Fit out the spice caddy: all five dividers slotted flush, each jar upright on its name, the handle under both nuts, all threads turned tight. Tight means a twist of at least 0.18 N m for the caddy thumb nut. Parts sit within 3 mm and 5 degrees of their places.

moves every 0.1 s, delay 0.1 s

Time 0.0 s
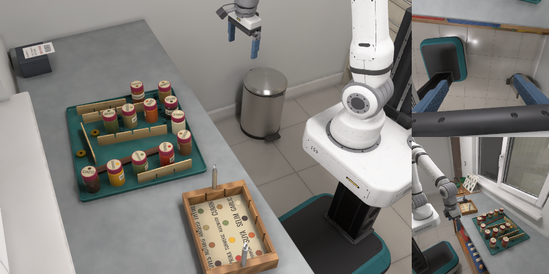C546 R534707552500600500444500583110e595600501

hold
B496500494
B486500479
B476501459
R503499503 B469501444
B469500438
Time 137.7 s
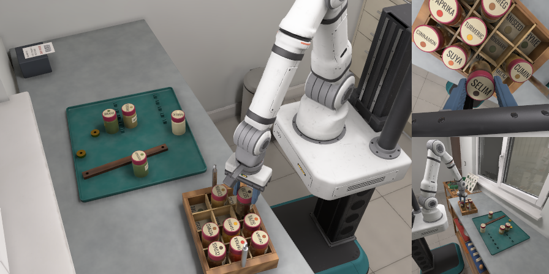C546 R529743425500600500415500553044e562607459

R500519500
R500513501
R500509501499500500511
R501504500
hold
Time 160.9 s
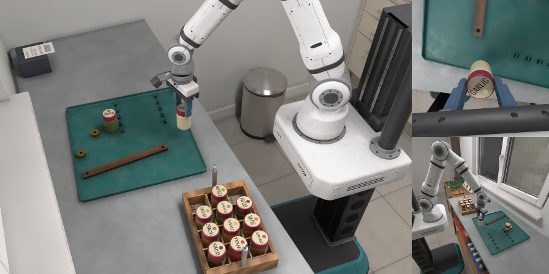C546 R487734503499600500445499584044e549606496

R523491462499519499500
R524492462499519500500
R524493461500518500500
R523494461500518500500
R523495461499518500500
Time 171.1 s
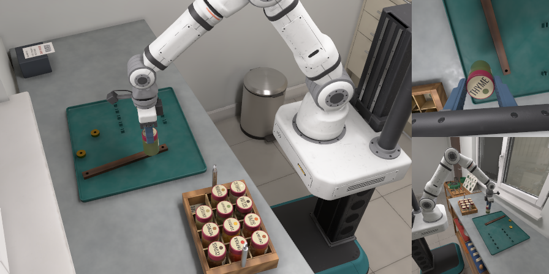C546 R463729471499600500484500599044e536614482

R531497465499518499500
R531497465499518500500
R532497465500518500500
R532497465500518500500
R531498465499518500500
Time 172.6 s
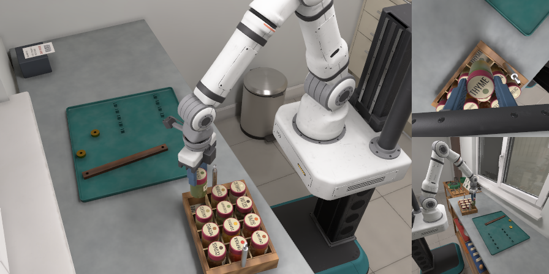C546 R498727431500600499551500586044e556606469

R500519500
R500527500
R500530500
R501530500
R500528500
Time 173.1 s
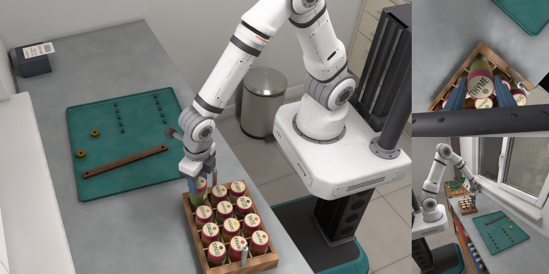C546 R497737431500600500551500586044e550610465

R500524500
R500519500
R501513500
R501508500500500500511
hold
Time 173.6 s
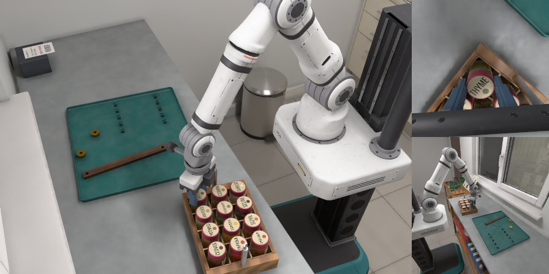C546 R498750431500600500551500586044e543615460

R500501500
hold
hold
hold
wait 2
R499487501
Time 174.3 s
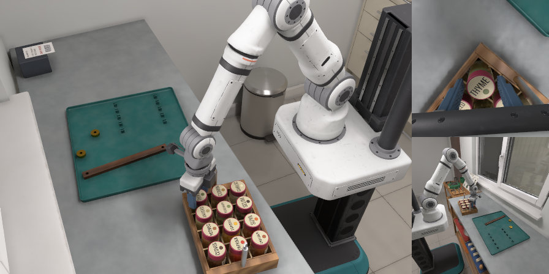C546 R498750431500600500551500586055e542616460

R497475504500499500500
R490469514500493500500
R481470524500488500500
R474477531500484500500
R472486534500483500489
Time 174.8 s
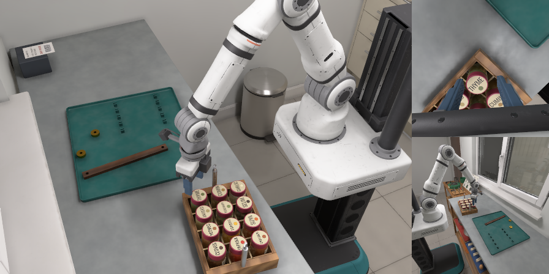C546 R492737439500600499540501592055e547610469

R472494535500482500500
R472498535501482500500
R472500535501482500500
R472501535500482500500
R472503535500482501500
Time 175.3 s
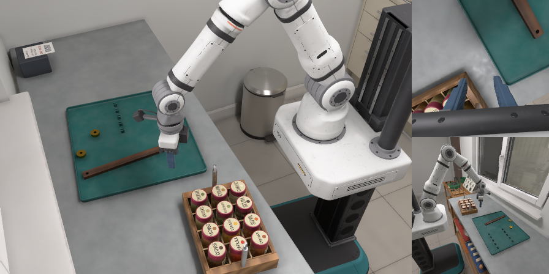C546 R477735458501600499507501600044e540612477

R472504536501482501500
R473506535501482500500
R472507535500482500500
R472507535500482500500
R474507533500483501500
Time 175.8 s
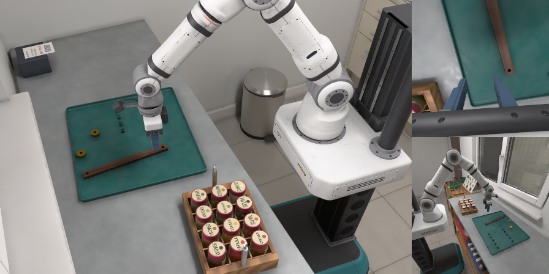C546 R461738477501600499473501596044e530618486

R480506526501487501500
R486505518501491500500
R493502509500495500500
hold
R500500500
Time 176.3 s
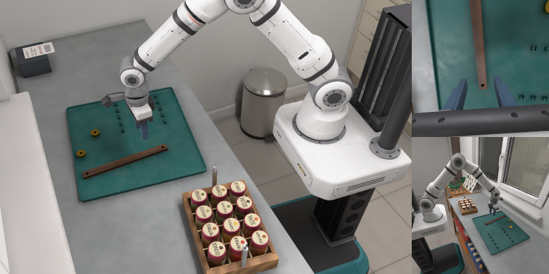C546 R453740487501600499456501590044e525622489

hold
R500502500500500500492
R500510499
R499522499
R498536499
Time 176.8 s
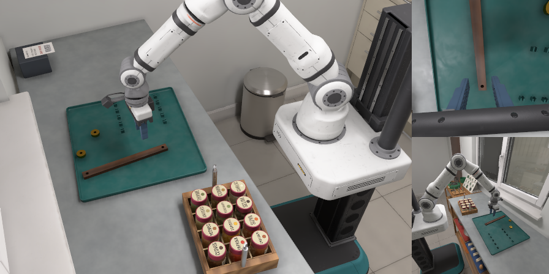C546 R453743487500600499456501590036e522625489

R499543499
R501541499
R501534500
R500524500
R500516500
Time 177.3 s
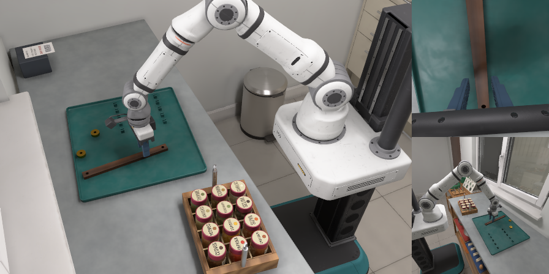C546 R453764487501600499456501590036e513635489

R501508500
hold
hold
R500499500500500500464
hold
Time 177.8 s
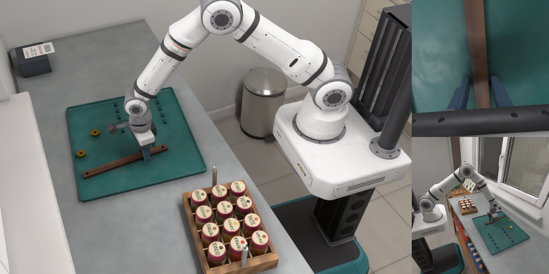C546 R453767487500600499456501590036e512636489

hold
hold
R500500500
hold
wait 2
R500487500
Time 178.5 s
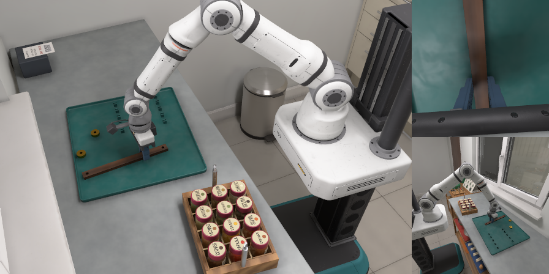C546 R453767487500600499456501590023e512636489

R501474499
R509463492500495500500
R517461484500489500500
R523465478500485500500
R527471476500483500500
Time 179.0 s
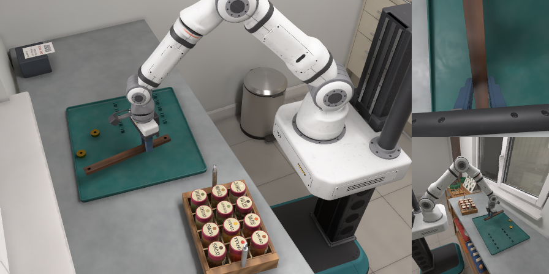C546 R459749481500600499443500583023e523624486

R528476474500482500500
R528479474500481500500
R528482474500481500500
R528483474500482499500
R529483474500482499500
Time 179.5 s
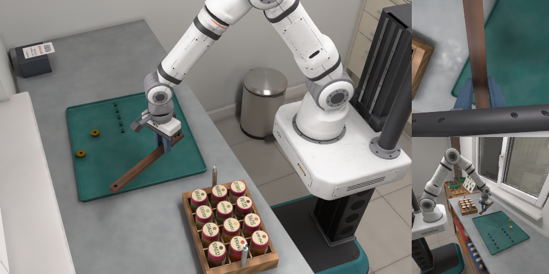C546 R474738467500600500419500558023e538613480

R529484474499482500500
R528485474499482500500
R527486474500482500500
R527487474500482500500
R529487474500481499500
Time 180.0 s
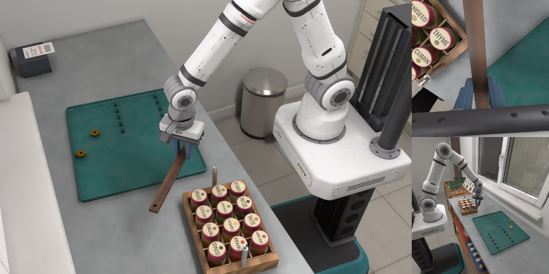C546 R488731454500600500405500531023e549607476

R529488474499481499500
R528489474499482499500
R528490474500482500500
R528491474500482500500
R528494474499482500500
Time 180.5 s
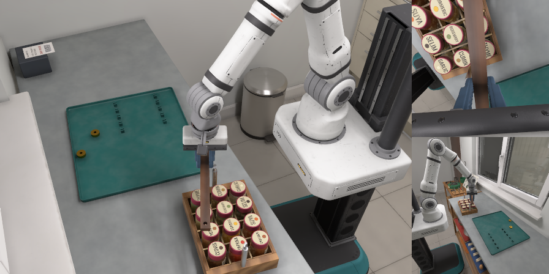C546 R505725438500600500400500492023e563602473

R526498476499483499500
R518505483500488499500
R510511490500494500500
R504509496499497500500
R502503499
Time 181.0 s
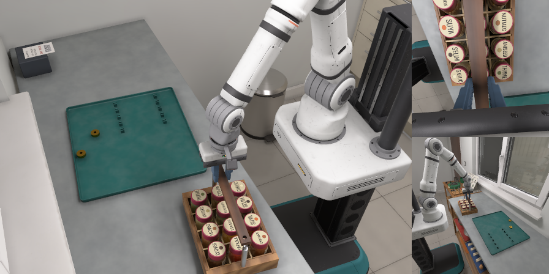C546 R513727430500600500404500473023e565603470

hold
hold
R499503499
R499505498
R500506498
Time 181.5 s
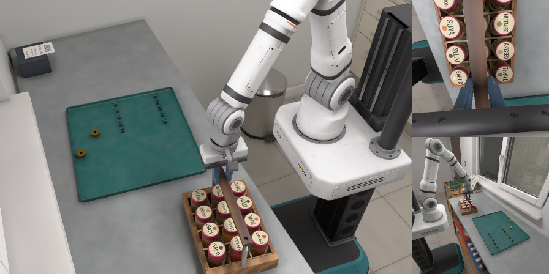C546 R513729429500600499404500473023e564603470

R500507499
R500507501
R500506501
R500506500
R501506500
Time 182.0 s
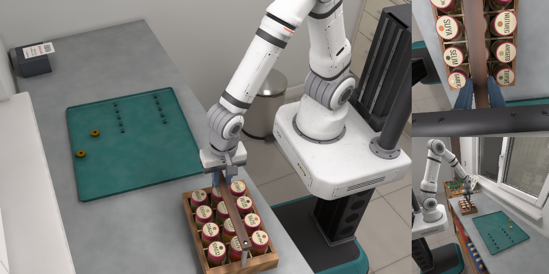C546 R513732429500600499404500473023e562604468

hold
R500501500
hold
hold
R500501500500499500500
hold
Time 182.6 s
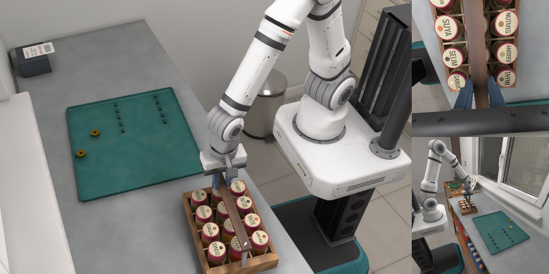C546 R513733429500600499404500473023e561605467

R501502500500499500500
R501502501
R501503501
R500503500500500500500
R499502500500501500500
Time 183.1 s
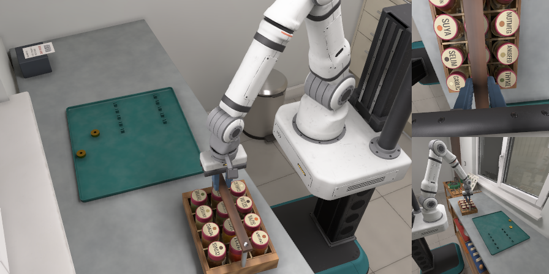C546 R514735429500600499404500473023e560605466

R499502500
R500502500
R500503500
hold
R501503500500499499500
hold
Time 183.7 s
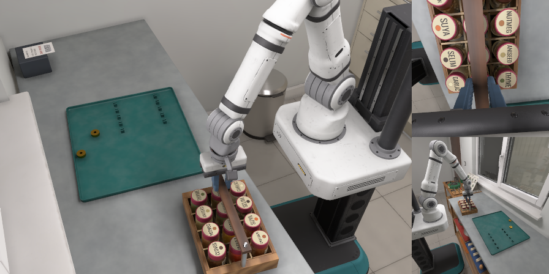C546 R513735429500600500404500473023e560605466

hold
R501503500500499500500
R501503500500498500500
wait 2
R501503500500499500500
R500503500500500500500
R500503500500501500500
R499503500500502500500
hold
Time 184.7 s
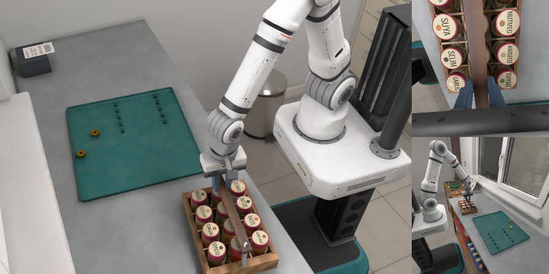C546 R513735429500600500404500473023e560605466

hold
R500503500500500500500
R501503500500499500500
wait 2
R500503500500499499515
hold
R500503500500500500500
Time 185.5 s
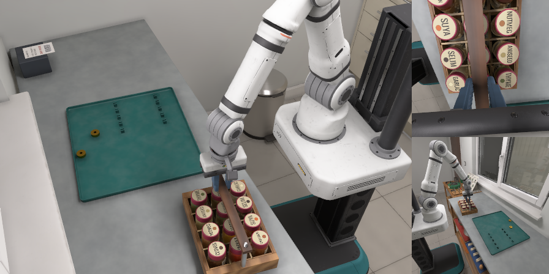C546 R513736429501600500404501473031e559606466

hold
R500497500
R498487501500501500500
R494477503500503500500
R481476510500509500500
